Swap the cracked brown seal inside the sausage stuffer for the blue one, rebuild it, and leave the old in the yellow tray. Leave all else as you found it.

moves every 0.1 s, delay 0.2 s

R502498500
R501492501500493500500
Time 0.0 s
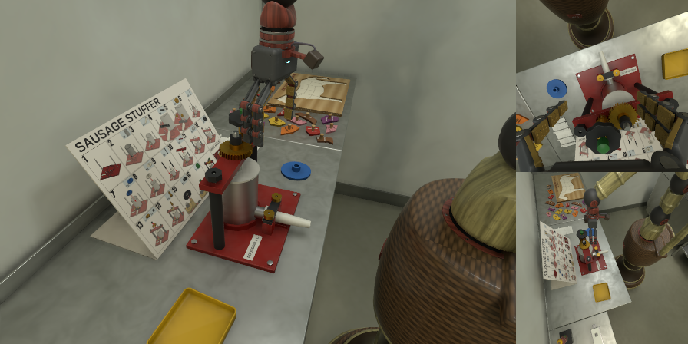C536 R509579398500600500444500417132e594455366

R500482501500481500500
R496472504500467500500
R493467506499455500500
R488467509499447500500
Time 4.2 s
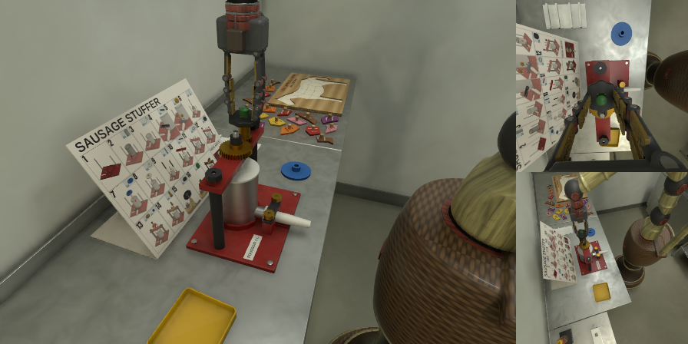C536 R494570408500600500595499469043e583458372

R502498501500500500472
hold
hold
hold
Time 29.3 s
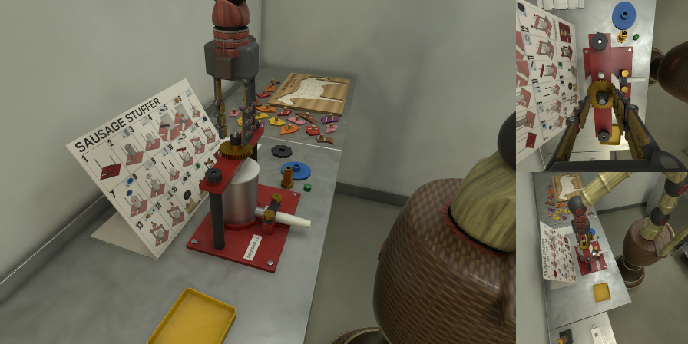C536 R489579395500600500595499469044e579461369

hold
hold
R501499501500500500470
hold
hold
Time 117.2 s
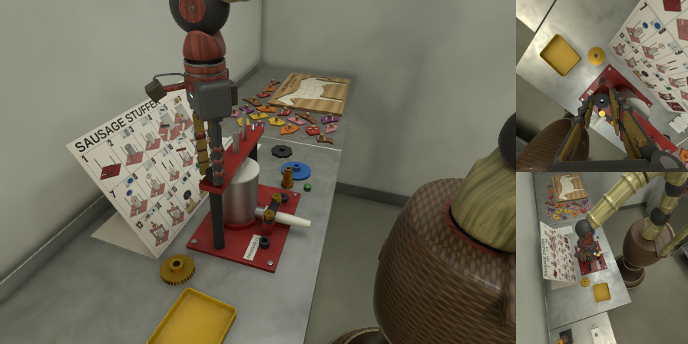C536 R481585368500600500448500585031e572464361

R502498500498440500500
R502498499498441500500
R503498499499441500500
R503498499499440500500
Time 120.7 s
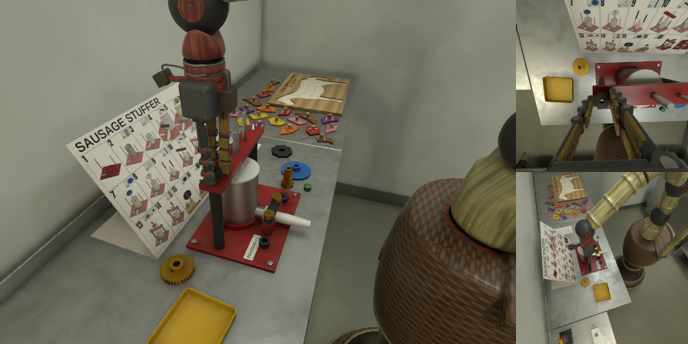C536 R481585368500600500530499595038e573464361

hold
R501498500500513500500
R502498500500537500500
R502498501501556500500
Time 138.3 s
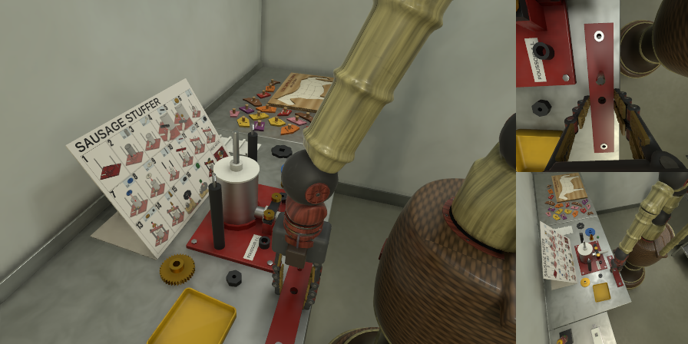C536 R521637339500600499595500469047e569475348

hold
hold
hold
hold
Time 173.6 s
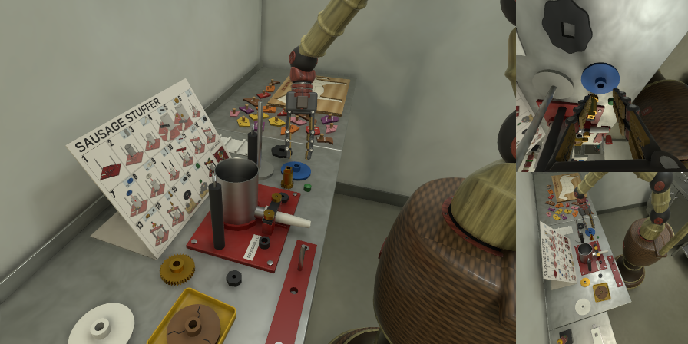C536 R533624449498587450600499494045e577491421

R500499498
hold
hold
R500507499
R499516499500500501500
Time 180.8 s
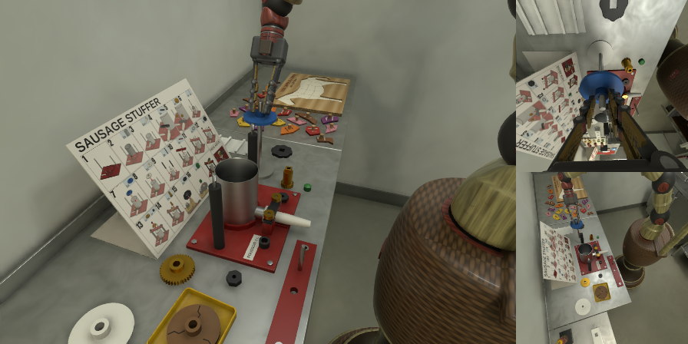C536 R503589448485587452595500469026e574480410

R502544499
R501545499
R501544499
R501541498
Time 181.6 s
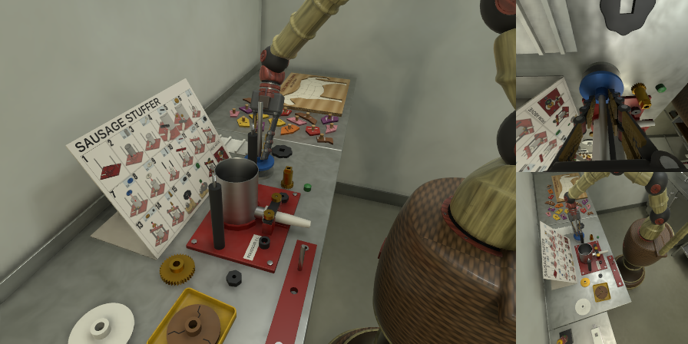C536 R503627448485587452595500469026e565498421

hold
hold
R501499499500500500519
hold
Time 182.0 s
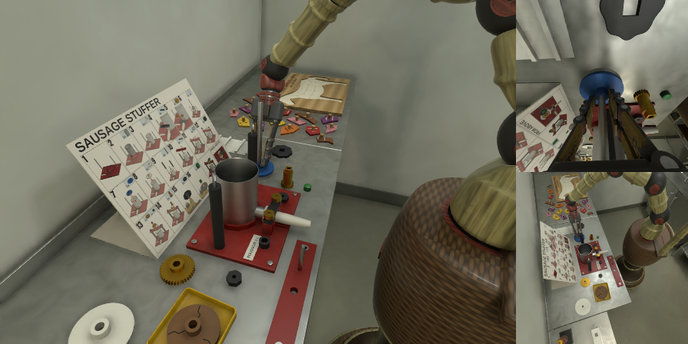C536 R503630448485587453595500469026e565499421

hold
hold
hold
hold
hold
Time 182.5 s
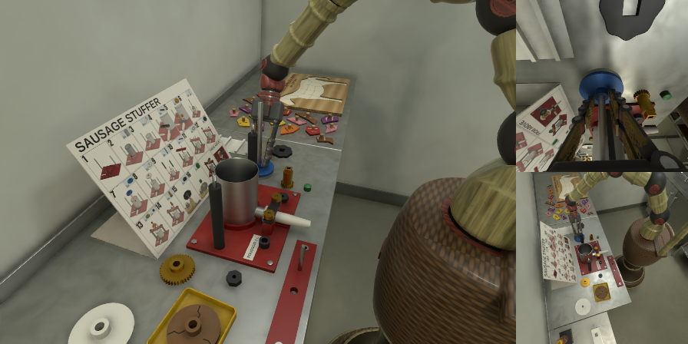C536 R503630448485587452595500469037e565499421

hold
R500496499
R500487499
R500476499
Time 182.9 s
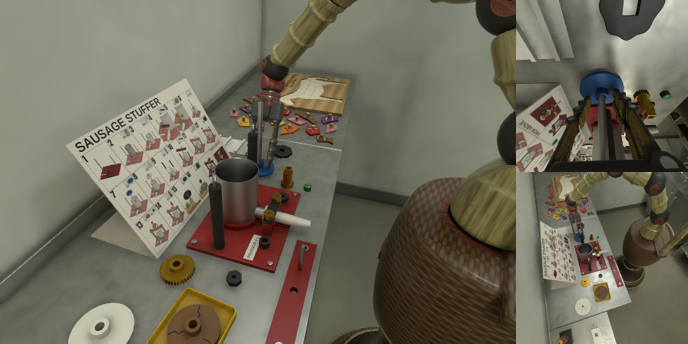C536 R503630448485587452595500469045e565499421

R501464498
R501457498501500500500
R500456498505500498500
R500460498510500496500
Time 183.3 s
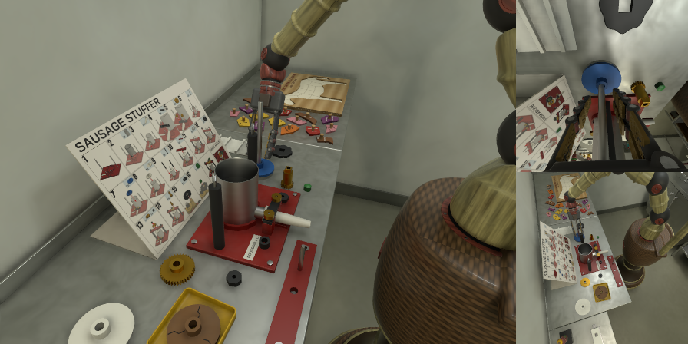C536 R503617447484587453595500469045e568491417

R500467498514500495500
R500472499516499494500
R501475500516499494500
R500475500517500494500
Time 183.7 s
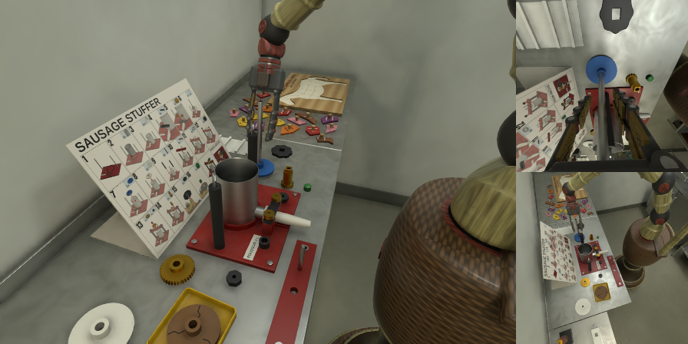C536 R503604447490595469595500469045e572480406

R501474500517500495500
R501474500516500495500
R501477500512500496500
R501482500509500496500
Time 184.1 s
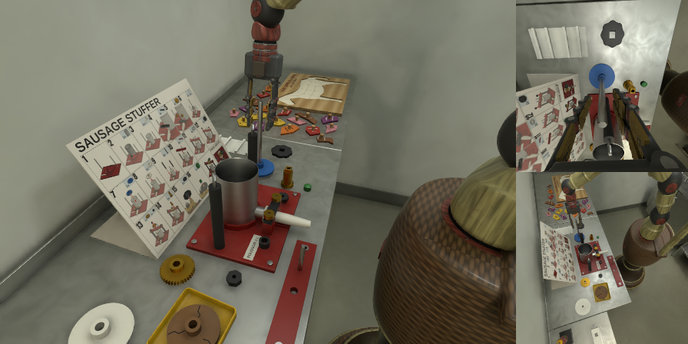C536 R503595447496599489595501469045e574474397

R501489500
hold
hold
R502499500
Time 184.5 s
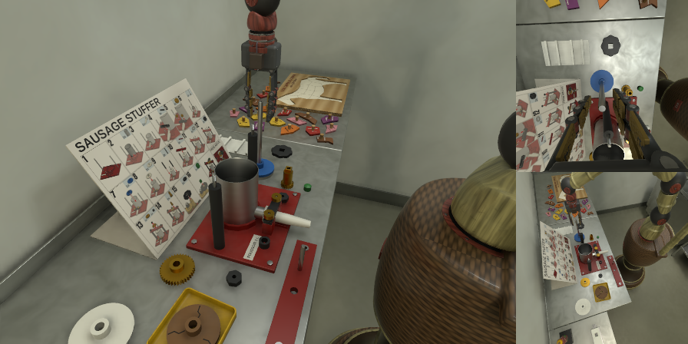C536 R503589447500600500595500469045e576470391

hold
hold
hold
R502499500
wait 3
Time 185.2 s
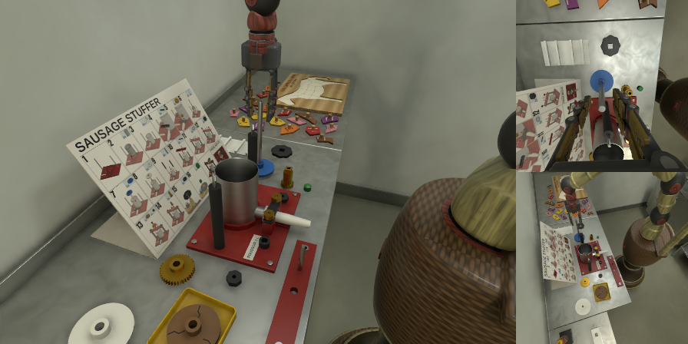C536 R503590447500600500595500469045e576470391

R501498500500500500461
hold
hold
hold
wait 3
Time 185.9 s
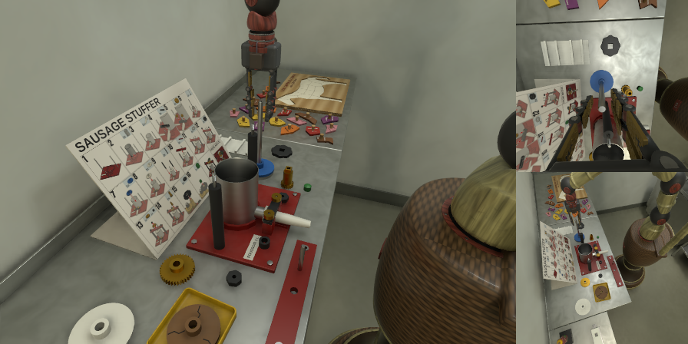C536 R503589447500600500595500469029e576470391

hold
hold
hold
hold
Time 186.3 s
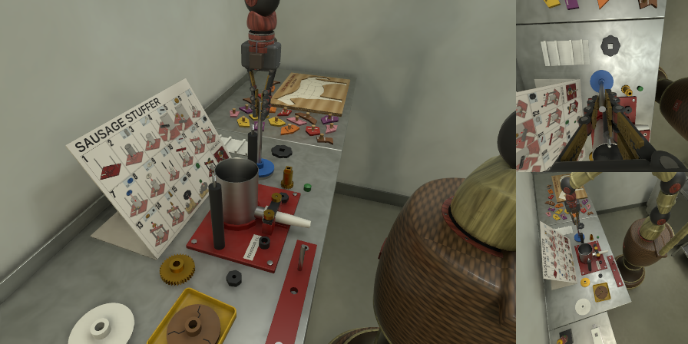C536 R503590447500600500595499469013e576470391

hold
R502492500
R502481500
R501464500
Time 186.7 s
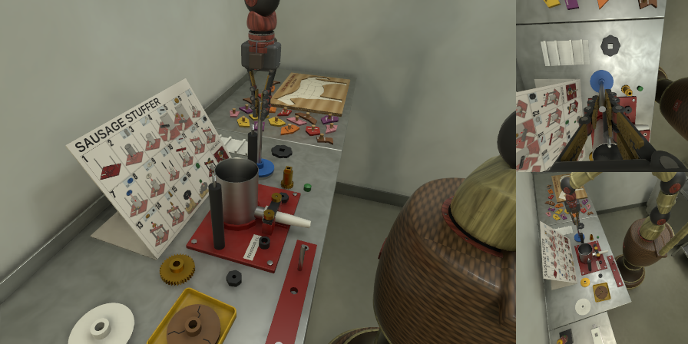C536 R503590447500600500595499469012e576470391

R500450500501500501500
R500441498
R500440497
R499440496
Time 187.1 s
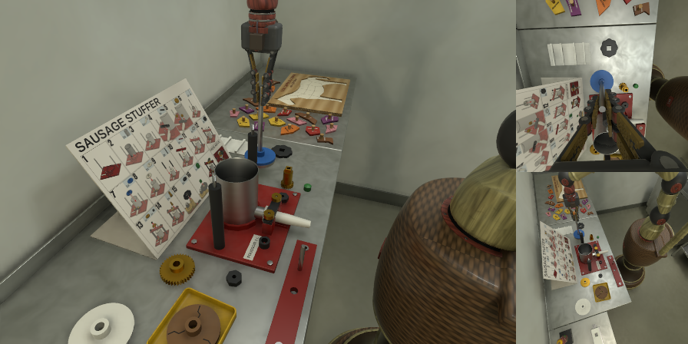C536 R503576447501600500595499469012e580466388

R499442495
R497441492
R498442489
R497443484
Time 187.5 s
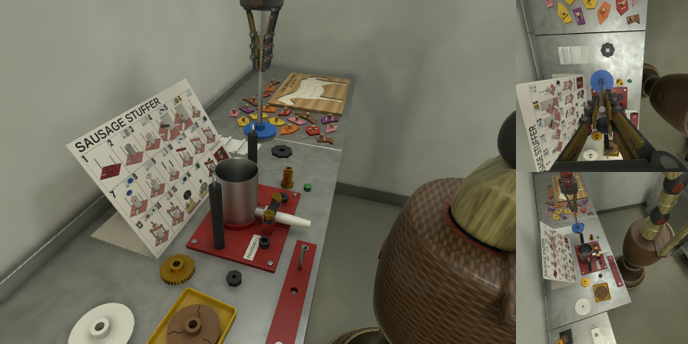C536 R503550444501600500595499469012e585460383

R496446480
R493451472
R491459464
R489471456
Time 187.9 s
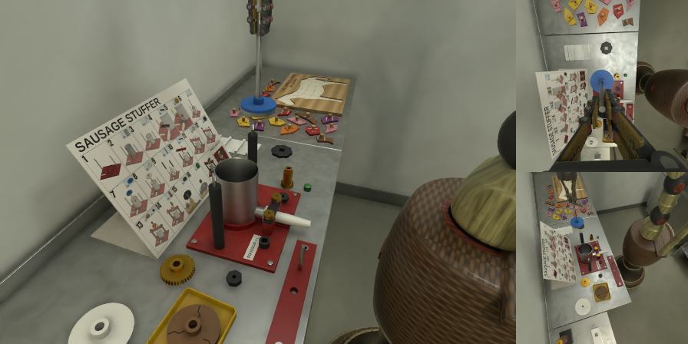C536 R500529436500600500595500469012e588457378

R488486450
R487499448
R487509448
R489518452
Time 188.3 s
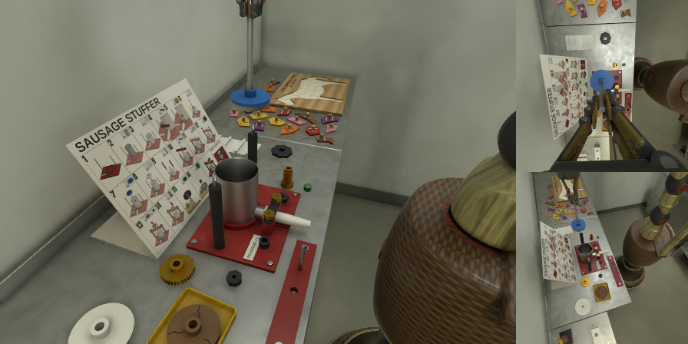C536 R495523417500600501595500469012e590455371

R491528457
R493536466
R496542476
R498541487
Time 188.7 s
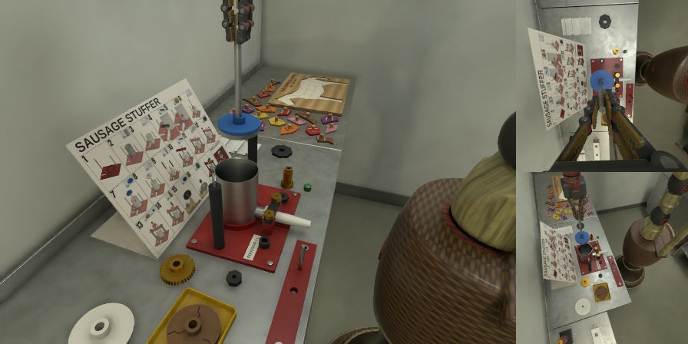C536 R491532400500600501595501469012e591455367

R501533494
R502519499
R503507500
hold
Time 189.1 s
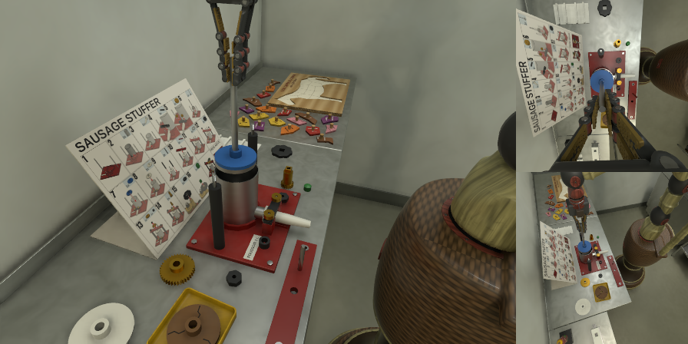C536 R489549395500600500595500469012e588457366

hold
hold
R501497501
hold
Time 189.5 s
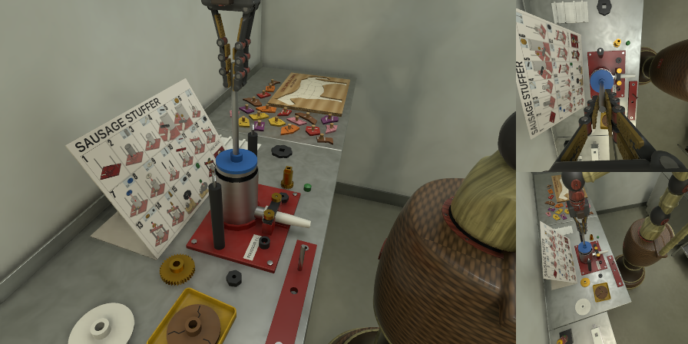C536 R489549395500600500595500469012e588457366

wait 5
R502496501
hold
hold
hold
R502498500
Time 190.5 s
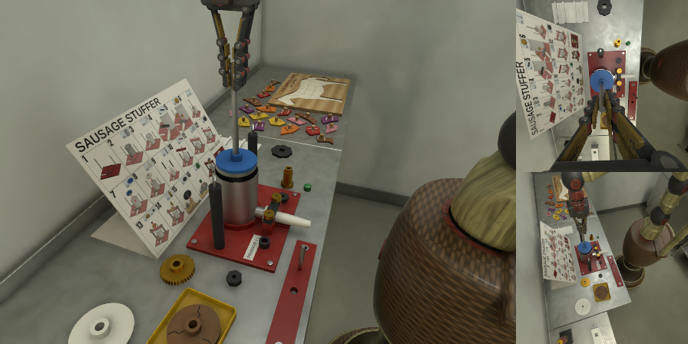C536 R489549395500600500595500469012e588457366

R503499501
R503501501
R502502501
R502504500
R502505500
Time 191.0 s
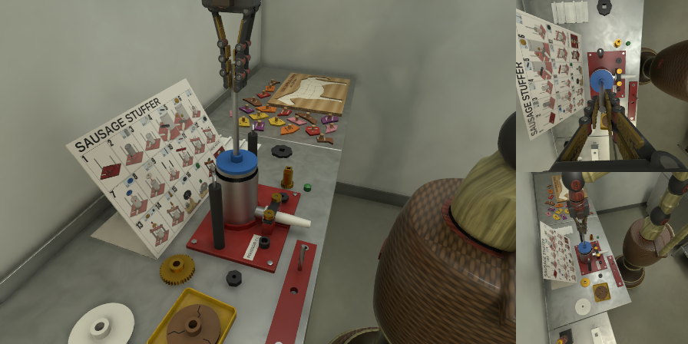C536 R490551395500600500595500469012e588457366

R502506500
R502506501
R502506501
R502507500
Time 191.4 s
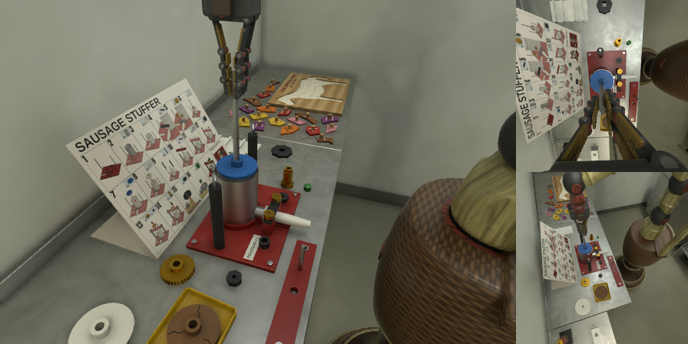C536 R490554395500600500595500469012e587458367

R502512500
R502516500
R502512500
hold
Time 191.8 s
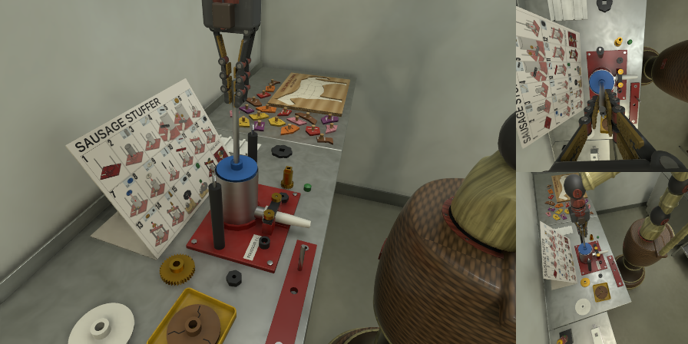C536 R490559395500600500595500469012e586458367

hold
hold
R501488501
R501481501
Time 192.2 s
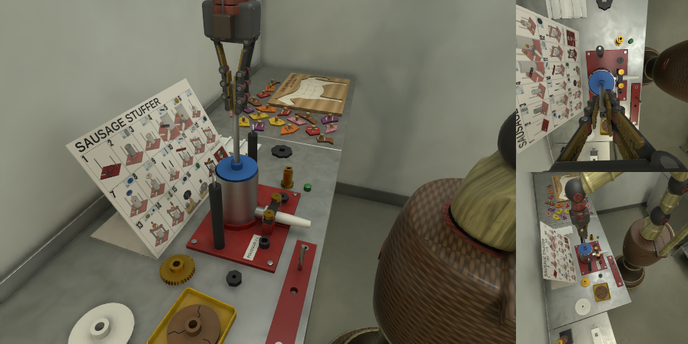C536 R490562395500600500595500469012e585459367

R501477501
R502481500
R502485499
hold
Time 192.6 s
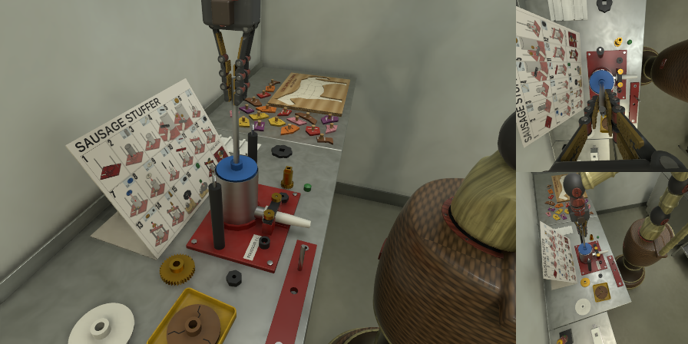C536 R490555395500600500595500469012e587458367

R502497499
R502501499
R502504500
R502507500
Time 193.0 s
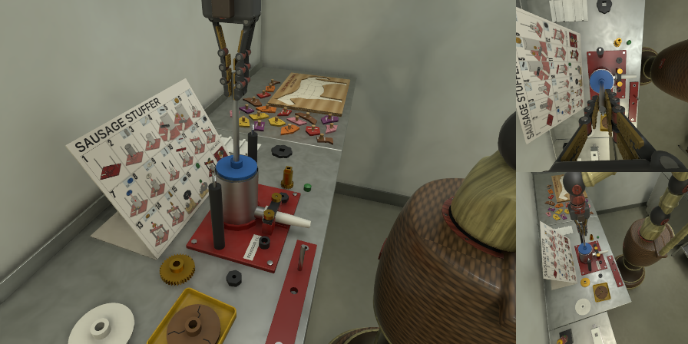C536 R490554395500600500595500469012e587458366

R502512500
R502515500
R502511500
hold
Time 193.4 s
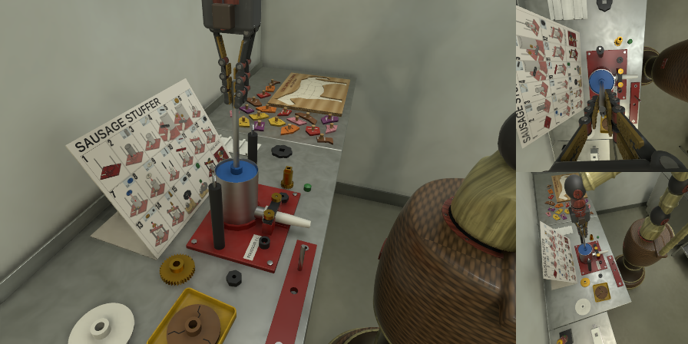C536 R490560395500600500595500469012e586458367

hold
hold
hold
hold
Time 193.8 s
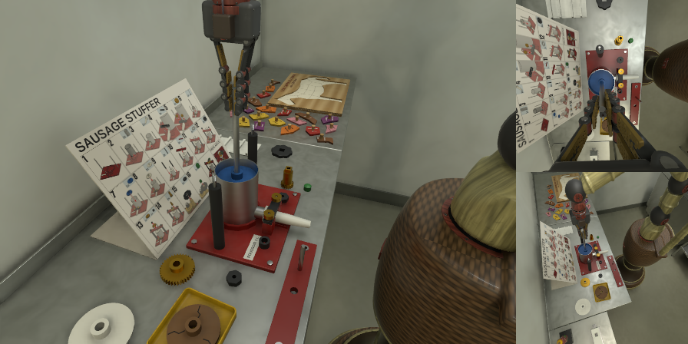C536 R490562395500600500595500469012e586459367

R501507501
R501519501
R502532500
R502536500
R503537500
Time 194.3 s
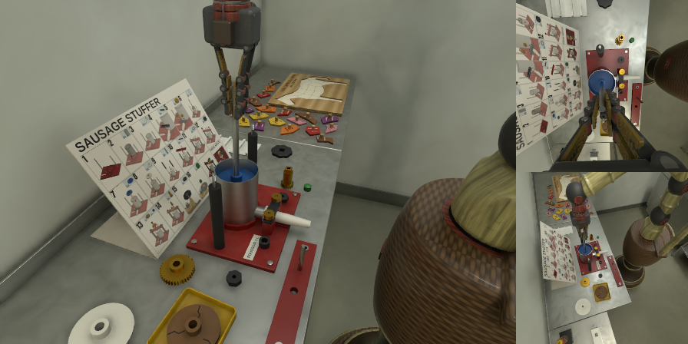C536 R490566395500600500595500469012e584460367

R503533500
R503523500
R502514500
R501504500
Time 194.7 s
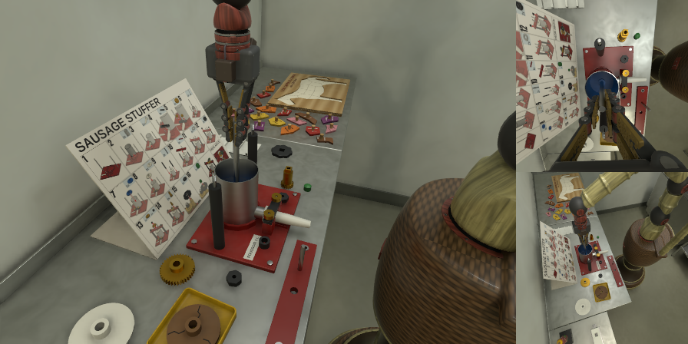C536 R489583395500600500595500469012e578464369

hold
R502499500
hold
hold
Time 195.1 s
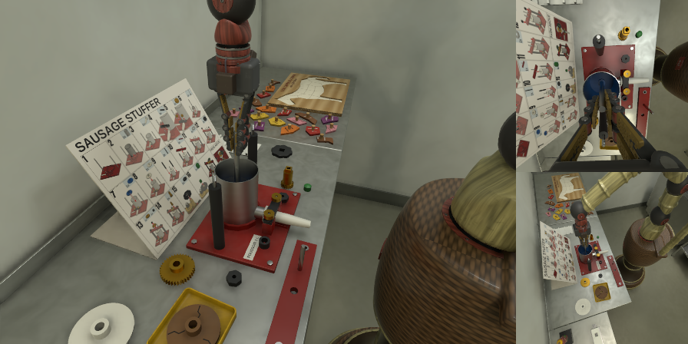C536 R490586395500600500595500469012e577464369

R501497500
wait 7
R502498500500500500533
hold
hold
hold
hold
